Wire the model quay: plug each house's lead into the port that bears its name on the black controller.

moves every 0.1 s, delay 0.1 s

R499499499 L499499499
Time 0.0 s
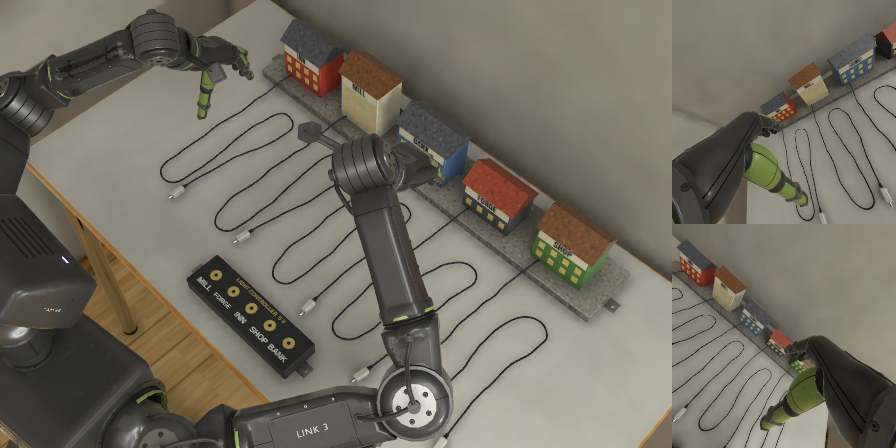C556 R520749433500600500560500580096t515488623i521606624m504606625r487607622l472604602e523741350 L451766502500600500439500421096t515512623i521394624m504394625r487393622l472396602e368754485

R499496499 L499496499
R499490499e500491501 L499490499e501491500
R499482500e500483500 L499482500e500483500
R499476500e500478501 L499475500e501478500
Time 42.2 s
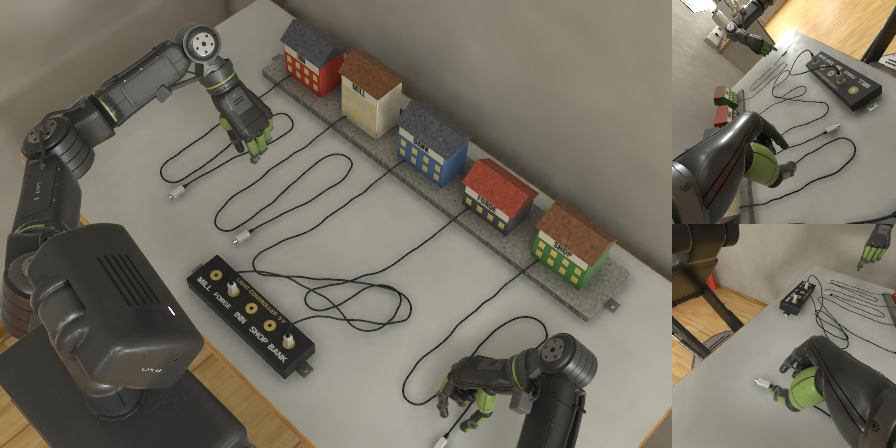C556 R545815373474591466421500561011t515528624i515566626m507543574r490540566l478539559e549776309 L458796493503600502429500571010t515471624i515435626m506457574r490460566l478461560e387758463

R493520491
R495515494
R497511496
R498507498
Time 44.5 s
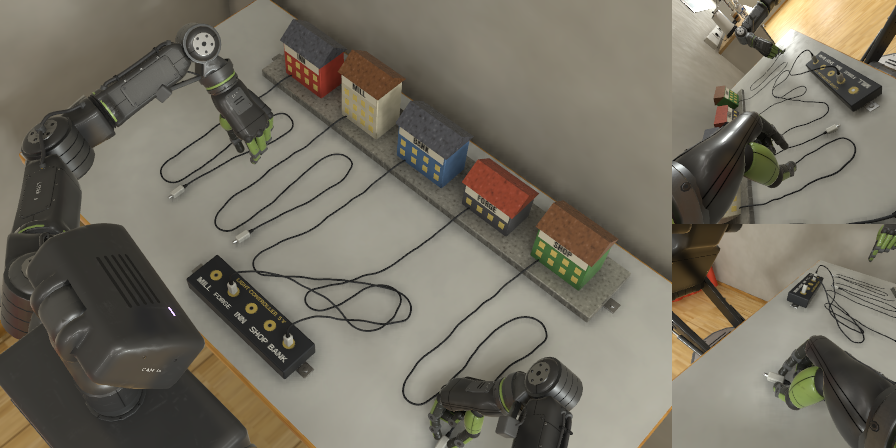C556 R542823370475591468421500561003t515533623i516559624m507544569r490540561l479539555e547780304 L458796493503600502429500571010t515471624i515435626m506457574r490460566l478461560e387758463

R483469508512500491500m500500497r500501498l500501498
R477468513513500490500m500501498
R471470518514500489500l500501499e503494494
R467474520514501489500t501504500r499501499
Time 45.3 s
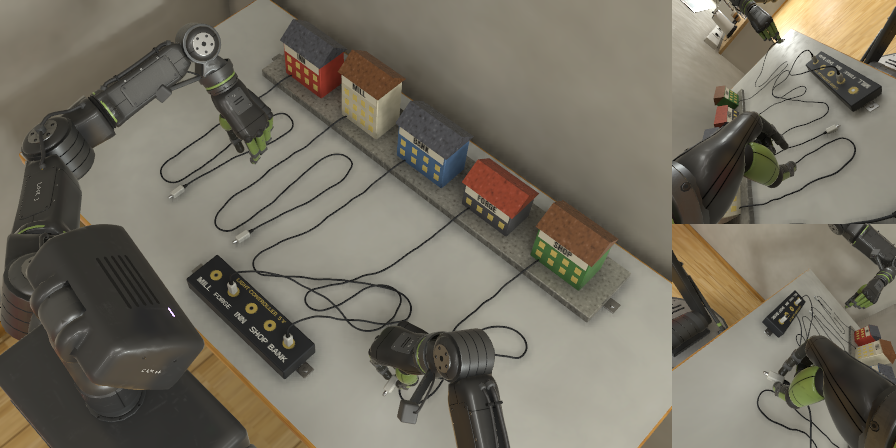C556 R519800387507600506422502562002t516534624i516559625m507545565r490542558l478541552e548777301 L458796493503600502429500571010t515471624i515435626m506457574r490460566l478461560e387758463

R458488525514501489500t500504499i500496499
R457490525514500489500i501496499
R458494525514500489500
R459497524515500489500t501506498i501494498
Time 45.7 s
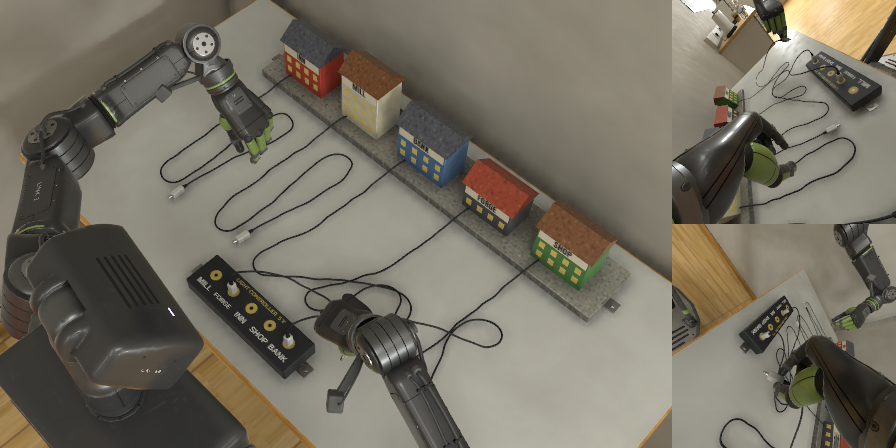C556 R501796399523594525423502563002t515534624i516559625m507544565r490542557l478542552e546781314 L458796493503600502429500571010t515471624i515435626m506457574r490460566l478461560e388758463

R461499522515500489500t501508498i501493498m500500499r500501499
R463501519515500489500t501509497i501491497l500500499
R466504517515500489500t501510497i502490497m500501498
R468506515515500489500t501511496i502489496
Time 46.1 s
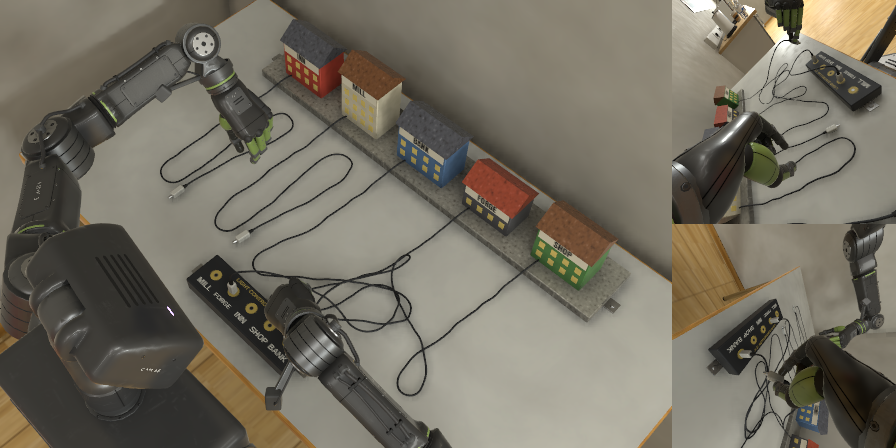C556 R485796410538582544423502564001t516535624i516558625m507545564r490543557l478542551e539788330 L458796493503600502429500571010t515471624i515435626m506457574r490460566l478461560e387758463

R471509512515501489500
R474512510515501489500t501512497i501488496
R478515507515500488500r500500499
R482517504514500489500
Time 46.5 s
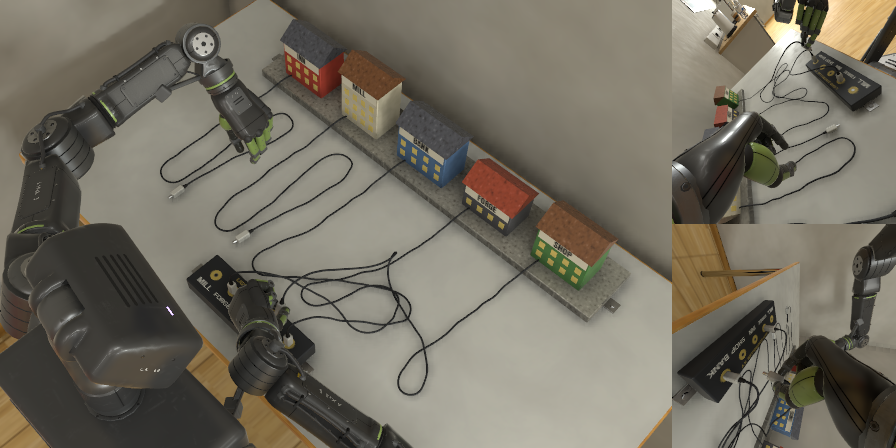C556 R473800416551563558424501565002t516535624i516558625m507545563r490543556l478542551e528796337 L458796493503600502429500571010t515471624i515435626m506457574r490460566l478461560e388758463

R486517501513500490500t501510496i502489496
R490516499511500492500t500506498i501493498
R493514497507500495500t500504499i501495499m500499501r500500501
R496513496504500497500l501500501
